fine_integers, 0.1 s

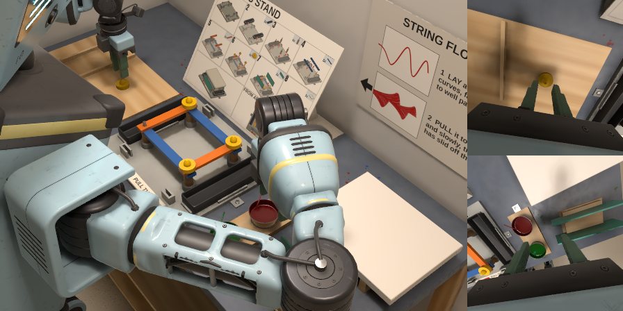R 394 -317 147, 0 0 -100, -33 -94 0, 62. L 511 327 62, 0 1 -100, -13 -99 -1, 28. Base. Camera -193 -803 995, 51 51 -69, 71 -71 -1
39353,-31714,14720,-30960,5288,-45,6224,51139,32711,6168,-31277,2064,-8,2776,0,0,0

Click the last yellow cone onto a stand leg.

39212,-31855,15120,-30983,5153,-45,2324,51140,32713,5668,-31293,2051,-3,2776,7,2,-4
